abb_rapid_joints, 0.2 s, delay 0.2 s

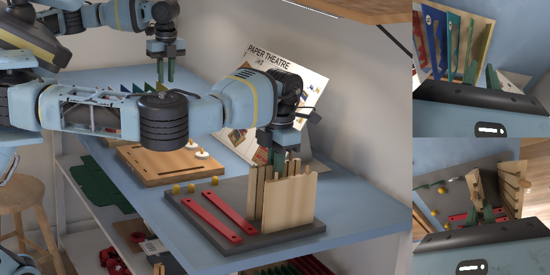R joints 121 47 -87 69 89 -93 16, 617 -389 898, 0 0 -100, 10 -100 0, 11. L joints 122 44 -83 83 90 -98 -47, 590 290 932, 1 0 -100, 100 7 1, 22. Torso joints 355. Base. Camera -74 -1633 1535, 36 86 -36, 93 -37 3
T_ROB_R: MoveAbsJ [121.1,47.2,-86.9,69.0,89.2,-93.3,16.1], vmax, fine, tool0;
T_ROB_R: g_MoveTo 11.5;
T_ROB_L: MoveAbsJ [122.3,43.8,-83.2,83.0,90.0,-97.5,-46.8], vmax, fine, tool0;
T_ROB_L: g_MoveTo 21.5;
Set_torso [355.3];
Set_base [0.0,0.0,0.0];

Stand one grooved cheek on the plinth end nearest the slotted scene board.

T_ROB_R: MoveAbsJ [126.5,45.6,-85.5,72.7,91.5,-99.6,21.8], vmax, fine, tool0;
T_ROB_R: g_MoveTo 0.1;
T_ROB_L: MoveAbsJ [122.1,43.8,-83.2,83.0,90.0,-97.4,-46.8], vmax, fine, tool0;
Set_torso [356.4];
Set_base [0.1,-0.1,0.0];
